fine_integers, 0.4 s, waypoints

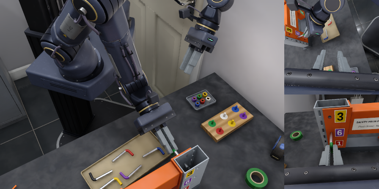R 466 -367 120, 70 -53 -47, -60 -80 1, 7. L 444 -143 228, -22 -58 -78, -50 76 -42, 29. Camera 520 -758 792, -22 62 -75, 94 33 -1
46633,-36733,12028,23170,-7623,13827,699,44431,-14279,22772,6182,-25905,7682,2878

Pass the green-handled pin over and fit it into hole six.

47427,-37395,12055,23161,-7621,13841,20,44422,-14262,22768,6183,-25901,7675,2878
